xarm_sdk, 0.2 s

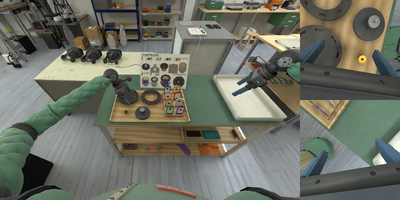R 619 -483 306, 22 34 -91, 78 -63 -4, 110. L 718 152 122, -1 -42 -91, -100 1 0, 110. Base. Head 0 48. Camera 140 -3 744, 66 1 -75, 1 -100 0
right.set_servo_cartesian([619.2, -482.9, 306.3, -177.3, -24.0, 50.1])
right.set_gripper_position(850)
left.set_servo_cartesian([717.9, 152.0, 122.3, 180.0, -24.8, -90.6])
left.set_gripper_position(850)
base.move(0.0, 0.0, 0.0)
head.move(0.4, 47.9)

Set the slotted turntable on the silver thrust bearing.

right.set_servo_cartesian([623.9, -462.4, 299.6, -177.6, -24.1, 52.4])
left.set_servo_cartesian([718.0, 152.0, 122.0, 180.0, -24.9, -90.6])
